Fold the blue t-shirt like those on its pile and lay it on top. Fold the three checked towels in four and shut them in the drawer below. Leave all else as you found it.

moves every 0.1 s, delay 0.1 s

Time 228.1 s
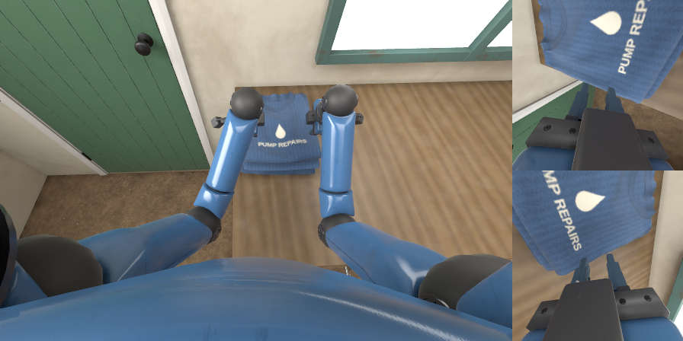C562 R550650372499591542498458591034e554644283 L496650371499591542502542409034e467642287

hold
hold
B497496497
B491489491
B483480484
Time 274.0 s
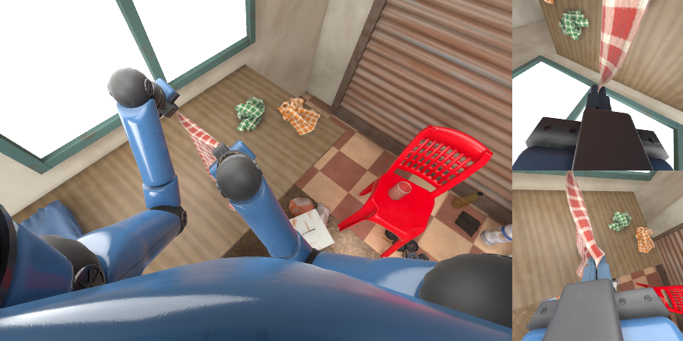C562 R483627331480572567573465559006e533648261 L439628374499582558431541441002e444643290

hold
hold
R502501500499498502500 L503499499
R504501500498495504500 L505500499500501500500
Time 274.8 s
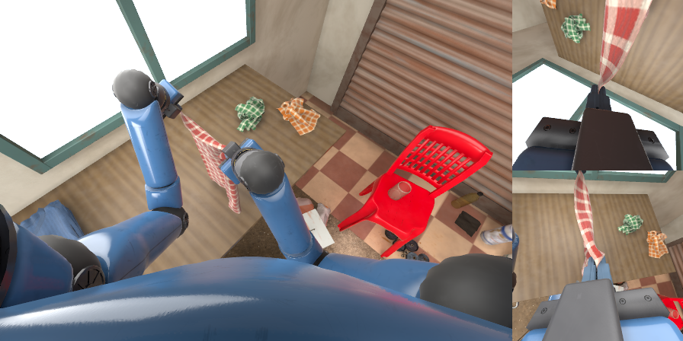C562 R486628331463572559567477571006e540650261 L443628373501582558430542442002e445643290

R507501500496488510500 L511501497500502499500
R507501499495488510500 L511501498500502499500
R507501499495489509500 L511501498500502499500
R507501499496489509500 L510501498
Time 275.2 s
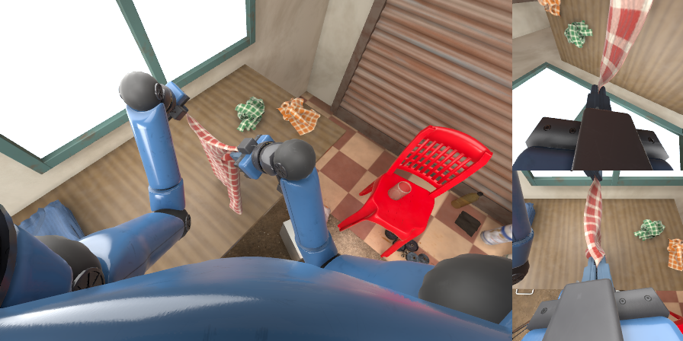C562 R489629331443569546556492582006e546651260 L448629372504582557429543444002e447644289

R507501499497489509500 L510501498500501499500
R507501499497490508500 L509501498500502499500
R505500499497492506500 L507501498500502499500
R504499499497494505500 L505500498
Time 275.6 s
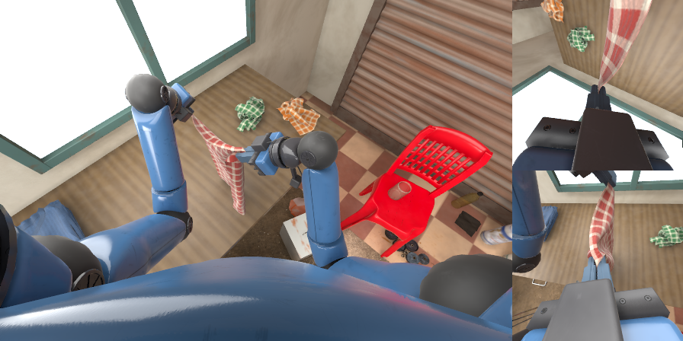C562 R492629331430563533544501590006e550651260 L452630371507582557428544446002e448644288

R502500499498496503500 L503500499
R501500500
hold
hold
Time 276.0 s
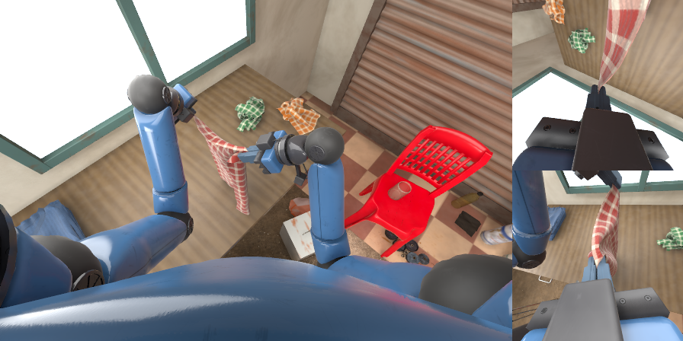C562 R492629331427562529540504591006e551651261 L452630371507582557428544446002e448644287

hold
hold
hold
hold
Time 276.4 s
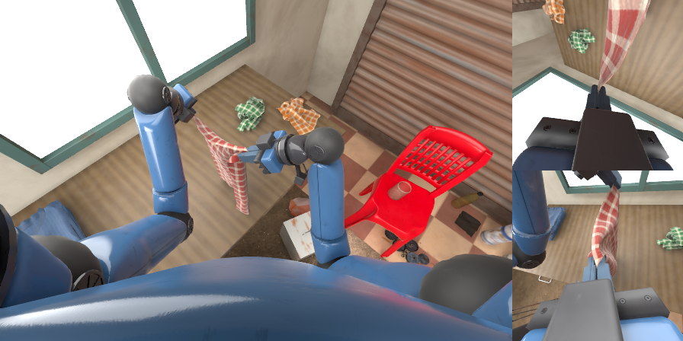C562 R492629331427562530540504591006e551651261 L452630371507582557428544446002e448644287

hold
R500500499502498498500
R500500499505496497500
R500500499506495496500
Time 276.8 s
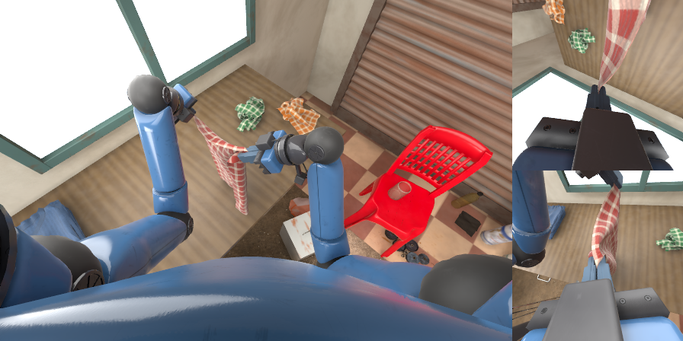C562 R492629331428562530538500593006e550651261 L452630371507582557428544446002e448644287

R500500499507495495500
R500500499508494494500
R500500499508493493500 L501500499
R500500499509492493500
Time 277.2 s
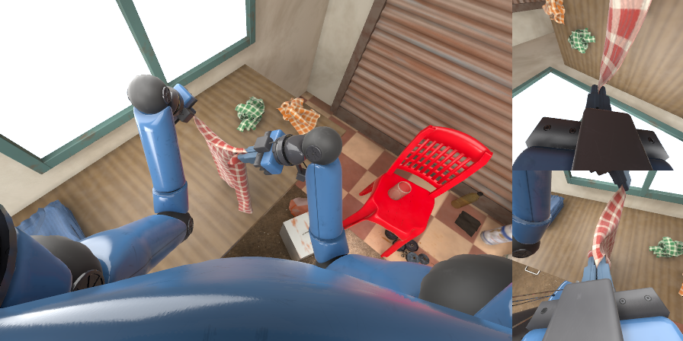C562 R492630330431566530529486595006e550651262 L453630371507582557428544446002e448644287

R500499499510492492500
R500499500510491492500
R500500499510491492500 L501500500
R500501499510491491500
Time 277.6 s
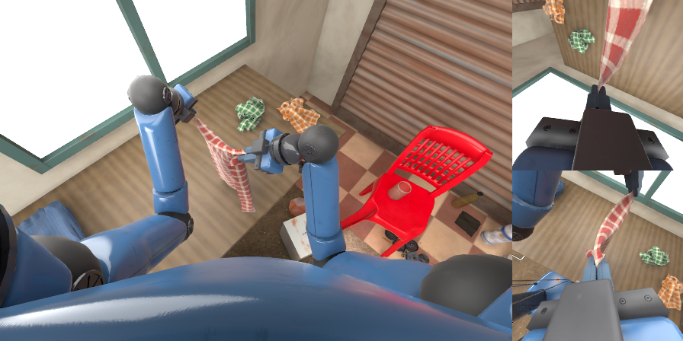C562 R492629330435569531513469594006e548650263 L453630371507582557428544446002e448644287

R500500499511490491500
R500500499511490491500
R500500499511491491500 L500500499
R500500499511491491500 L501500499
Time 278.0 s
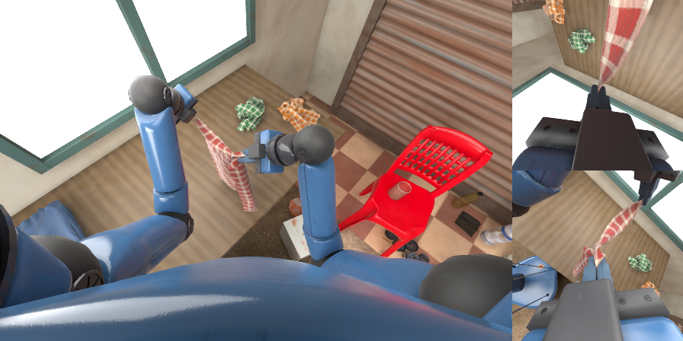C562 R492630330440572534494454588006e547650264 L453630371507582557428544446002e448644287

R500499499511490491500
R500499500511490492500
R500500500511491492500
R501500500510492492500
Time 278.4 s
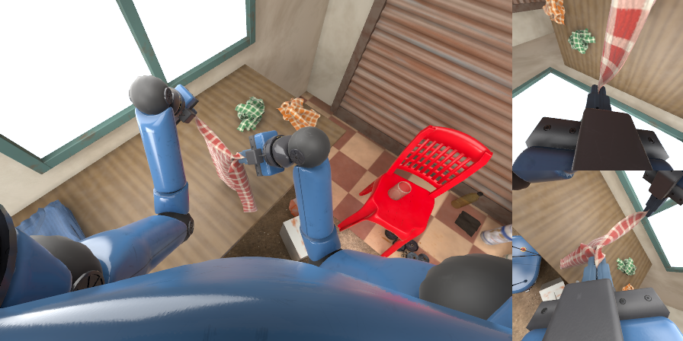C562 R492630330444574538475442577006e546650264 L453630370507582557428544446002e448644287

R500499499510492492500
R500499499509492493500 L501500499
R500500499508492494500
R500500500508493494500
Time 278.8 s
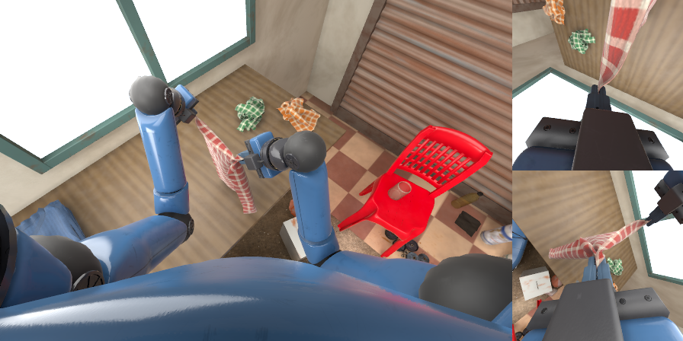C562 R492630329448575541459436565006e546650263 L453630370507582557428544446002e449645287

R500500500507494494500
R500499500506495495500 L500500500
R500499499505496496500
R500500499503497498500
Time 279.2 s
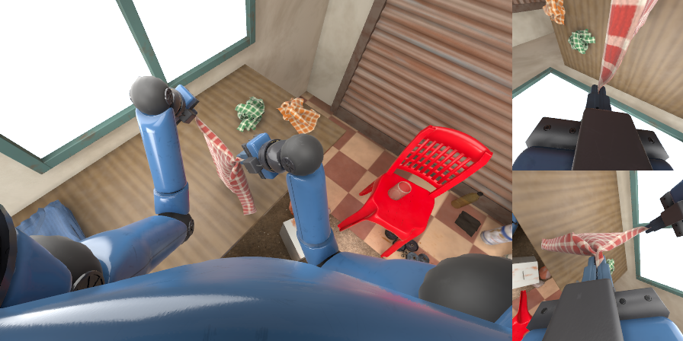C562 R492630329450574544449433555006e545650262 L453630370507582557428544446002e449645287

hold
R500500500500500500500
hold
hold
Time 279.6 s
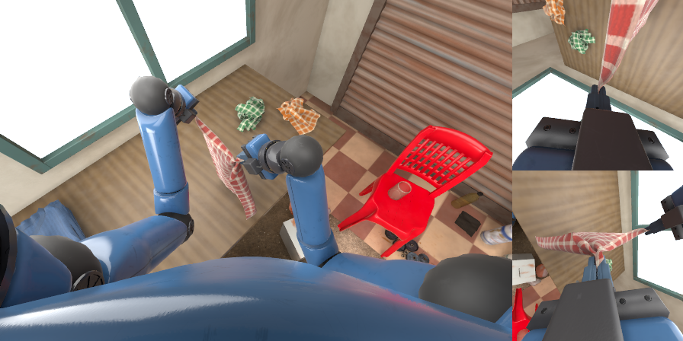C562 R492630329450574545448433554006e545650262 L453630370507582557428544446002e449645287

hold
hold
hold
hold
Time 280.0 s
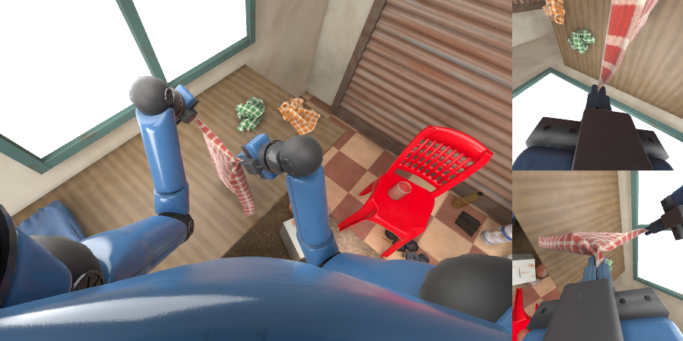C562 R492630329450574545448433554006e545650262 L453630370507582557428544446002e449645287

hold
hold
hold
hold
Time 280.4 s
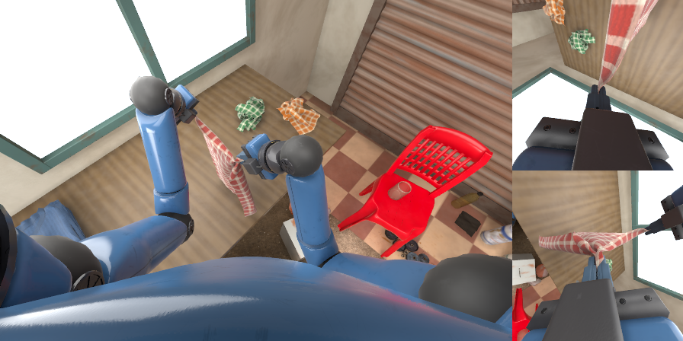C562 R492630329450574545448433554006e545650262 L453630370507582557428544446002e449645287

hold
hold
R503501502502497497500 L503501502
R505502505504494494500 L505502505
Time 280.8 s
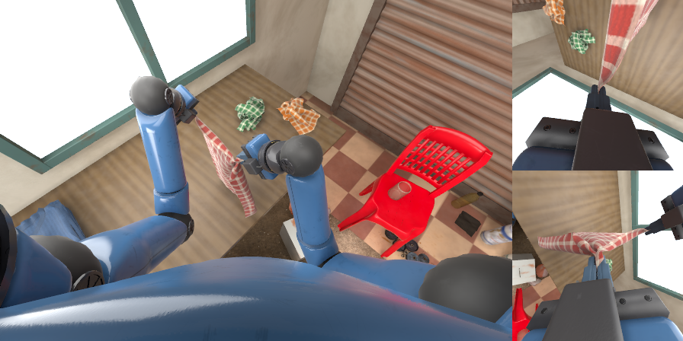C562 R493630330451575545446434552006e545650262 L454630371507582557428544446002e449645287

R507503507504492492500 L507503507
R508504508505491491500 L508505508
R509506509505491490500 L509507510
R510509510505491490500 L511508511
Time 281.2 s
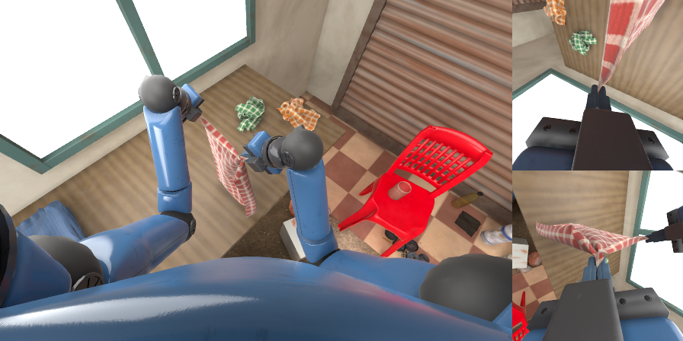C562 R496632333455578544432439540006e545650264 L457633374507582557428544446002e450644287

R512510511504491490500 L512509512500500499500
R514513513501493490500 L514512513
R516516516498496492500 L516517516499501499500
R518521518495498493500 L517521518
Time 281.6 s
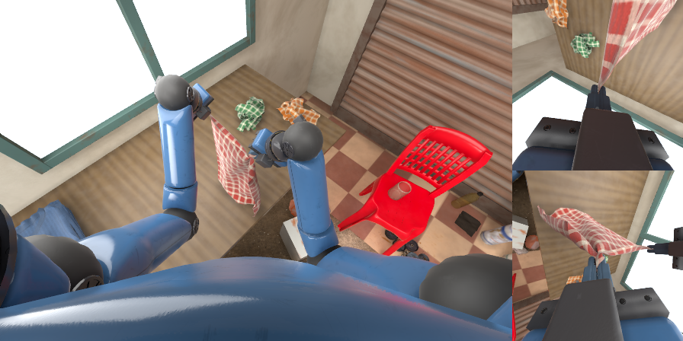C562 R502638339462583541420448531006e546649267 L464638381508582556429544446002e452644289

R520525519494499493500 L519525520499501499500
R521529520493499493500 L521529521499500498500
R522531521493499493500 L522531521499500498500
R523531521493499493500 L521531521499501499500
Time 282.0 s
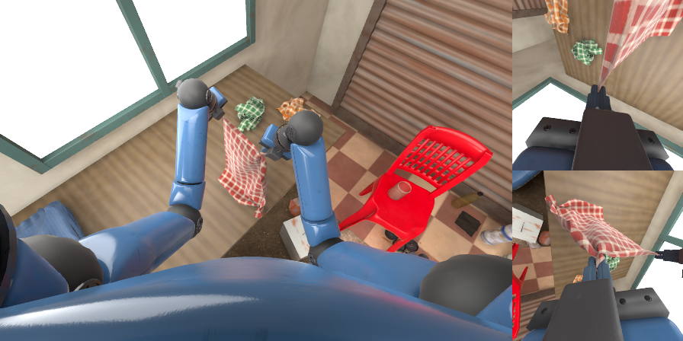C562 R511651348470590531415460534006e547648271 L472651390510583554429544445002e455643290

R522530520494500493500 L521529521499501499500
R521528520494502493500 L521528521500500498500
R521527520494504494500 L520527520
R521526519494505495500 L519526519501501499500
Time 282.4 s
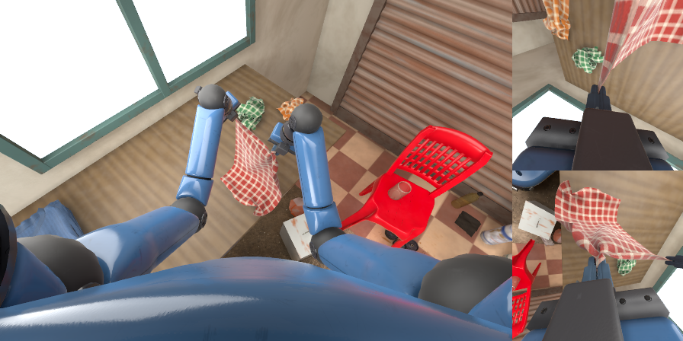C562 R521664357480595522412473539006e548646276 L482664399512584553430545445002e458641294

R519525519494505496500 L519525519501501498500
R518524518494505496500 L519524518
R518523517495505496500 L517523517501500499500
R517522516495505496500 L516522516501501499500
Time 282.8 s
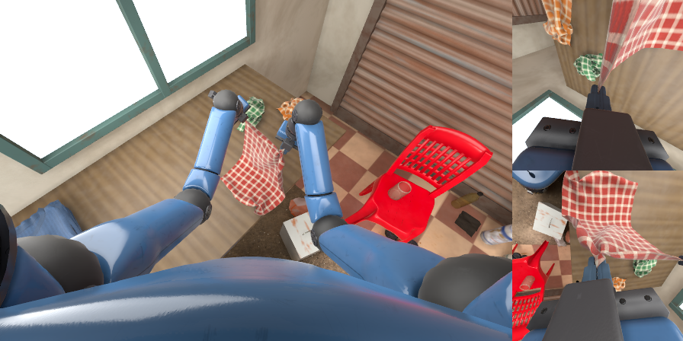C562 R529675365487598514414482548006e549644283 L490675407514583554430547446002e461637298

R516521514495504496500 L516521515501501498500
R514519513496504496500 L514519514
R513517512497504497500 L513517512
R512515512497504497500 L512515511501500499500
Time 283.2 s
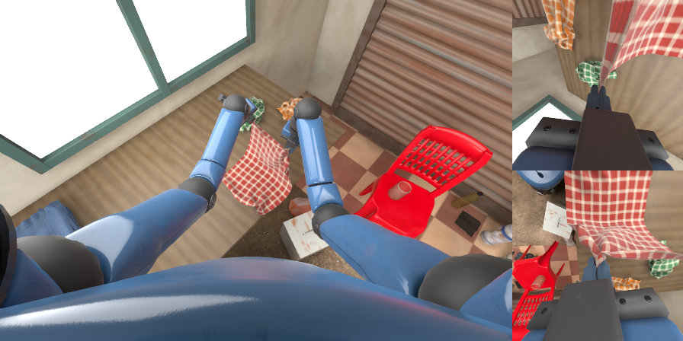C562 R536684371493599508417490554006e550641289 L496684413516582554431548446002e464632305

R511514510497503497500 L510513510
R509511508497502498500 L509511508
R505506505 L505506504
L501502501
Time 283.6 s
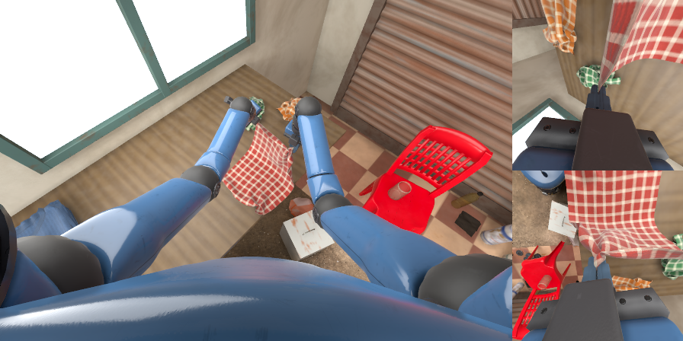C562 R539689375496600503418495557006e550638293 L500689417516582555431549447002e467627309

hold
hold
hold
hold
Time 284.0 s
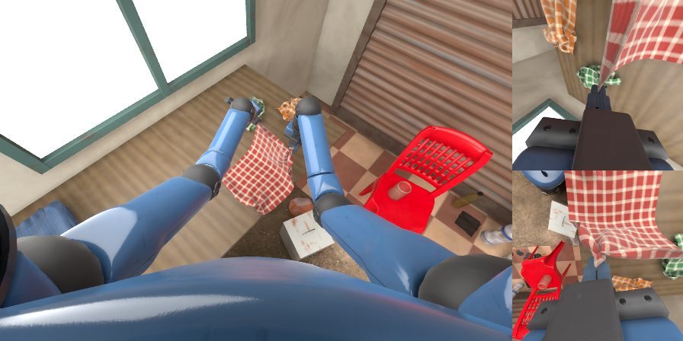C562 R539689375496600504418494557006e550638294 L500689417516582555431549447002e467627309

hold
hold
hold
hold
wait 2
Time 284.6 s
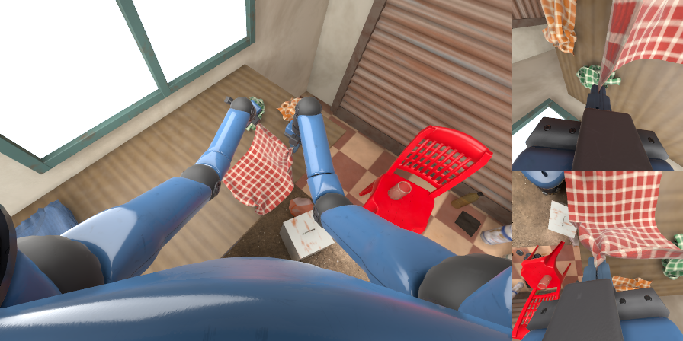C562 R539689375496600504418494557006e550638294 L500689417516582555431549447002e467627309

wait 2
R501491501501500500500 L501491501501501499500
R502482502503500500500 L502481503502501499500
R503476503505499501500 L503476503502500499500
R503475503505499502500 L504474504502500499500
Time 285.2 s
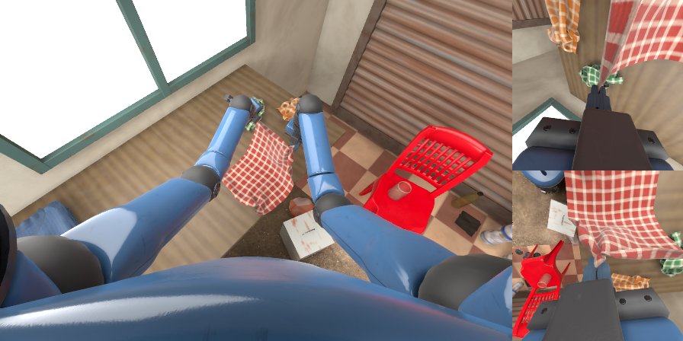C562 R540684376496600507418493557006e551638293 L501684417518581556431551448002e467628308

R505475505505499502500 L505474505503500499500
R506476507506499501500 L506475507504500499500
R507481509506499501500 L507482509504500499500
R508487510505499501500 L508487511504500499500
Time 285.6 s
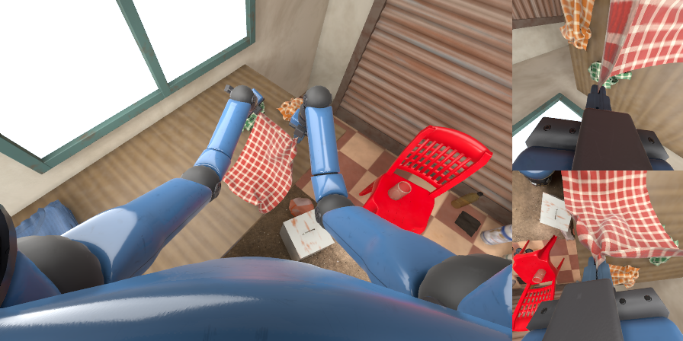C562 R542673378493599516417486554006e552638293 L503673420519578560432555450002e467627309

R511491513503499500500 L510492513503500499500
R514495516 L513494515504500498500
R515497518501500499500 L514497516504501497500
R514498517501500498500 L513498516504501498500
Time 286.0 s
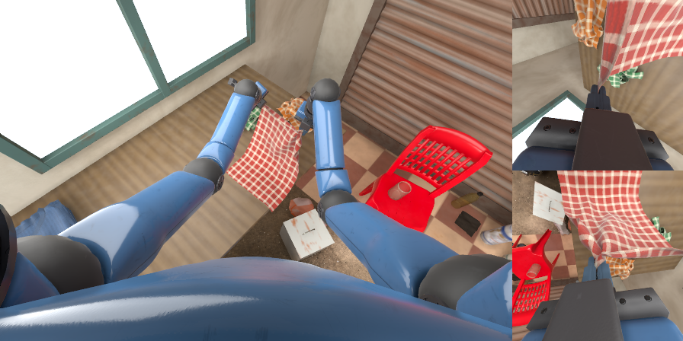C562 R547670385493598519417484553006e554635298 L508670426521574564434559453002e470622314

R510499512499501498500 L509499511503500498500
R505502505498502498500 L504502505502500498500
R501510499496502498500 L500510500
R498518496494503499500 L497518496
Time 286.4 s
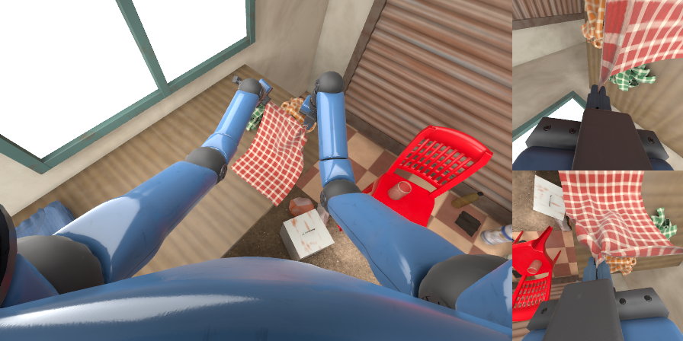C562 R551671389496598517417487555006e554632301 L511671430523571567435562456002e471618316

R496523495494503499500 L496524494
R496527494494503499500 L495527493
R496526494495502499500 L495526493
R495522494496502499500 L495523493
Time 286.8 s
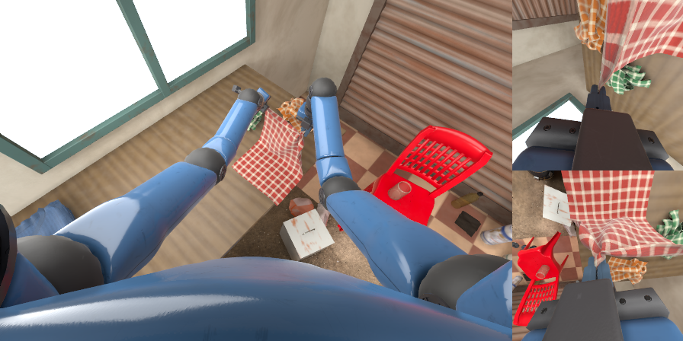C562 R550681387498600508420494559006e553631303 L509682428523571567435562456002e471620316

R496513495 L497513495
hold
R500499499
hold
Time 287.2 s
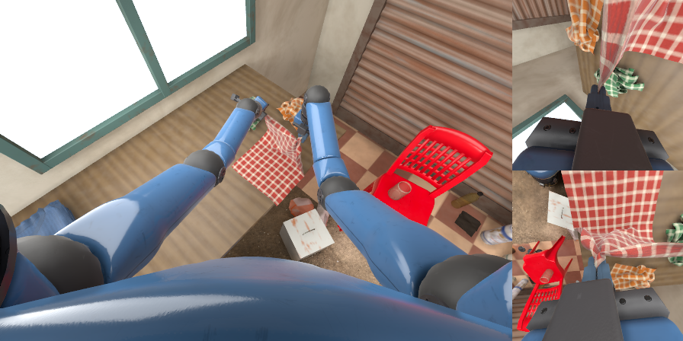C562 R548686385499600505420496561006e553631302 L508687426523571567435562456002e470620315

hold
hold
hold
L500499500
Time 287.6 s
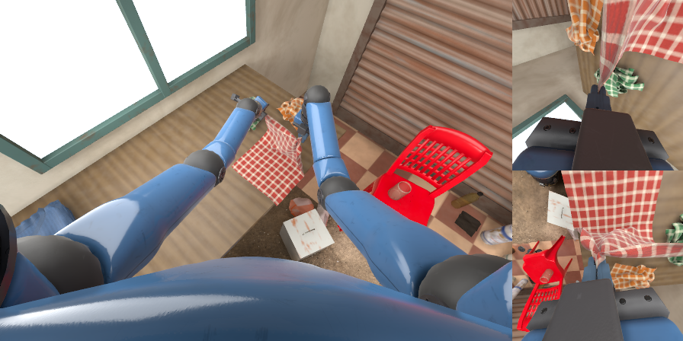C562 R549686385499600505420496560006e553631302 L508687426523571567435562456002e470620315

hold
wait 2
R499500499 L499500499
R497502495 L496501495500500499500
R494503490 L492503491499500498500
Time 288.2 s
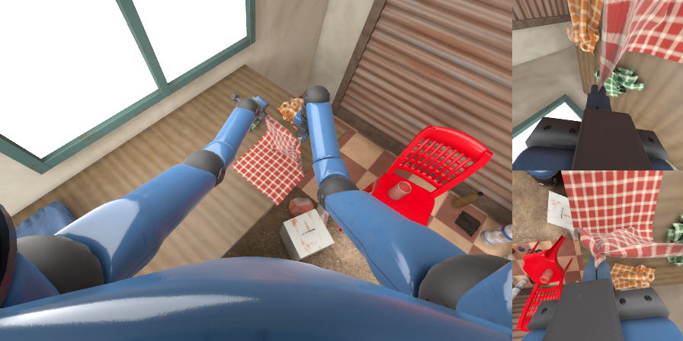C562 R548687384499600505420496560006e552632301 L508687426523571566436563456002e469622314

R492505487500501500500 L488506487498500498500
R491506485 L486507485497500497500
R489508483499501500500 L485508484497500497500
R488510482499501500500 L484510483497501497500
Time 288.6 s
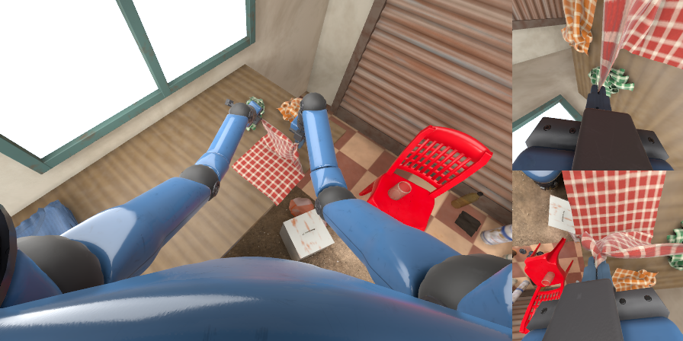C562 R544689378499600505421496561006e551636296 L502690420526573564438563453002e465630308

R487512481500501500500 L483513481497500496500
R485514480500501500500 L482514480496500496500
R483515478499502500500 L481515479496501496500
R482517477499502500500 L480518477496501497500
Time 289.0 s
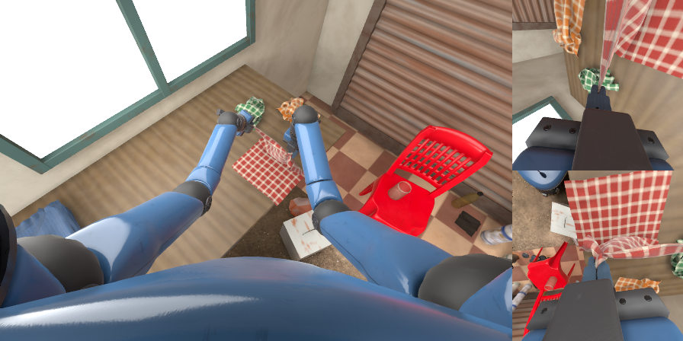C562 R537696369499600504423497563006e549641288 L494696411531575559441564450002e459637300

R481520476498502500500 L480521476495501497500
R480522476497502500500 L480523476495502497500
R480523477498502500500 L480524477495502498500
R482524479498502500500 L482525479495502498500
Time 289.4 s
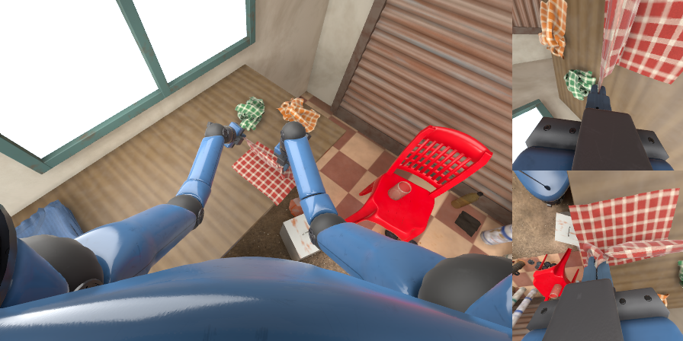C562 R529705359500600502425499566006e547645281 L485706401535578552442562447002e454641293

R484523481498502500500 L484524481495501498500
R486522484499502500500 L485523483496501498500
R488520486 L487522484496501499500
R489519487 L488521486496501499500
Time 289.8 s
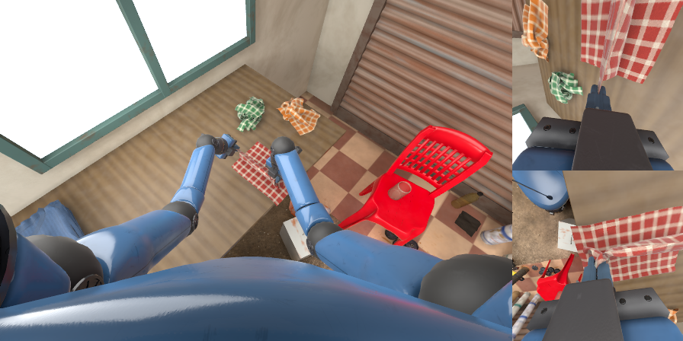C562 R522715352500600500426500568006e546646276 L478716393538580546443560444002e451643290

R490518488 L490519489497501499500
R492516491500501500500 L491517491497501500500
R493514493 L493515492497501500500
R495512494 L495513493
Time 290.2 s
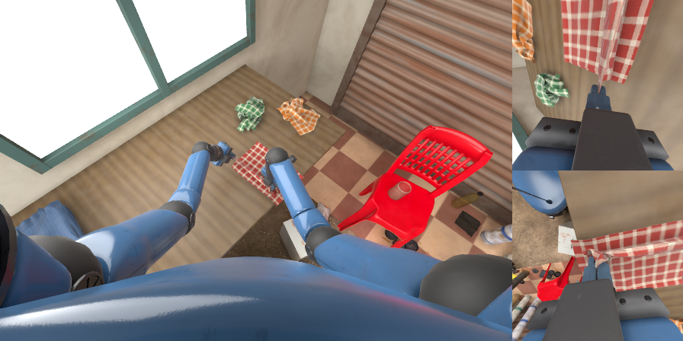C562 R518722348500600500427500568006e545647274 L475724389540582542443558442002e449642292

R497507496 L497508496499500500500
hold
hold
hold
R506490506 L506488506501499500500
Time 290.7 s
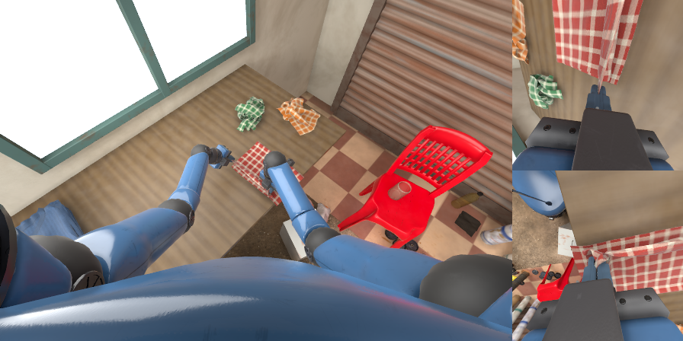C562 R518724347500600500427500568006e544647274 L474726388540582541443557441002e449642292

R511481512 L511477512503499501500
R514477516 L514473514504499501500
R515476517500499500500 L515472515504499501500
R516475517 L515470517504499502500
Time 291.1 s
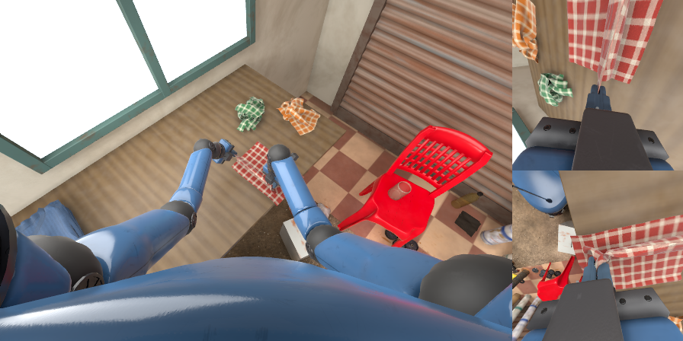C562 R522716352500600500427500568006e546646277 L478717393538581545443559443002e451643291

R516475518500499500500 L516469519505498502500
R517475520 L517469520505498502500
R518476520 L518470520505499502500
R519477521500499500500 L519471521506499502500
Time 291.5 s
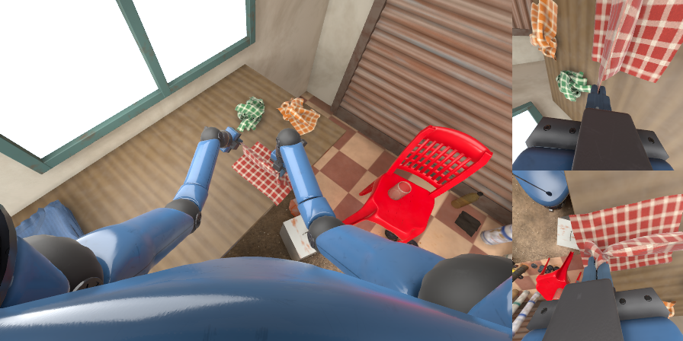C562 R530705361499600500426500567006e547643283 L486704401534578552442561446002e455641294

R520479522 L519474522506498502500
R521481523500499499500 L521477524506498502500
R522483524 L522480525505498502500
R524485526 L524482527504498502500
